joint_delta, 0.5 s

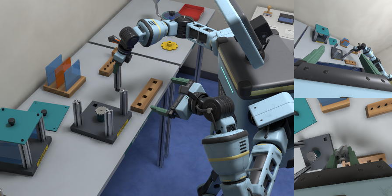R joints 80 65 -68 98 68 -87 60, 501 -445 198, 27 -15 -95, -49 -87 0, 30. L joints 72 59 -14 131 93 -69 -137, 378 196 530, 61 -73 -29, -63 -68 39, 110. Torso joints 515. Base. Camera 578 1206 1325, -11 -78 -62, -99 11 3

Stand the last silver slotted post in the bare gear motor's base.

R544301472261454516453470 L501500501501501500500500 B500500500
